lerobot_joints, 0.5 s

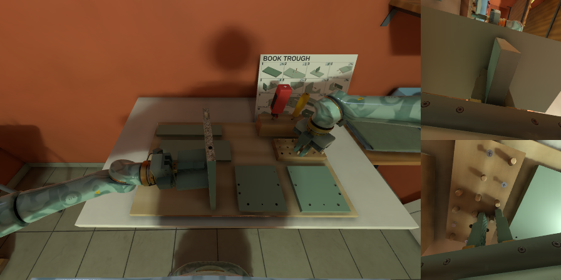R joints 105 51 -124 90 -105 71 -102, 505 -338 66, 1 0 -100, -87 -49 -1, 17. L joints 42 52 -70 115 -25 30 147, 373 28 165, 10 -100 2, 0 2 100, 15. Torso joints 322. Base. Head 0 50. Camera 149 0 554, 64 0 -77, 0 -100 0
{"right_j1.pos": 104.5, "right_j2.pos": 50.8, "right_j3.pos": -124.3, "right_j4.pos": 90.4, "right_j5.pos": -105.2, "right_j6.pos": 71.5, "right_j7.pos": -102.2, "right_grip.pos": 15, "left_j1.pos": 41.5, "left_j2.pos": 51.6, "left_j3.pos": -70.3, "left_j4.pos": 114.8, "left_j5.pos": -24.8, "left_j6.pos": 30.2, "left_j7.pos": 146.6, "left_grip.pos": 13, "t1.pos": 322.0, "forward.pos": 0.0, "left.pos": 0.0, "turn_left.pos": 0.0, "pan.pos": 0.1, "tilt.pos": 50.0}

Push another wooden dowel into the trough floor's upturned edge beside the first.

{"right_j1.pos": 104.7, "right_j2.pos": 51.1, "right_j3.pos": -124.0, "right_j4.pos": 90.4, "right_j5.pos": -104.6, "right_j6.pos": 71.7, "right_j7.pos": -102.9, "right_grip.pos": 0, "left_j1.pos": 42.1, "left_j2.pos": 51.7, "left_j3.pos": -71.2, "left_j4.pos": 114.6, "left_j5.pos": -25.4, "left_j6.pos": 29.8, "left_j7.pos": 147.2, "left_grip.pos": 0, "t1.pos": 321.7, "forward.pos": 0.1, "left.pos": 0.0, "turn_left.pos": 0.0, "pan.pos": 0.1, "tilt.pos": 50.0}
